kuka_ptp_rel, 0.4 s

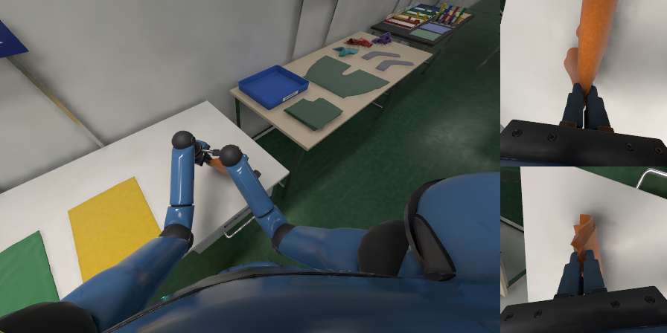R joints -26 16 107 -20 -110 -39, 532 -72 942, 32 -20 -93, -77 51 -38, 9. L joints -11 25 93 8 -97 70, 627 75 942, 31 -21 -93, -78 51 -37, 9. Torso joints 681. Base. Head -12 55. Camera 101 -15 1596, 56 -12 -82, -21 -98 0

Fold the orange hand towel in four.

R: PTP_REL {A1 0.75, A2 2.01, A3 -0.04, A4 2.64, A5 4.56, A6 -14.81}
R: GRIP(5.4)
L: PTP_REL {A1 1.18, A2 -4.29, A3 9.91, A4 -5.00, A5 -1.46, A6 12.63}
L: GRIP(5.8)
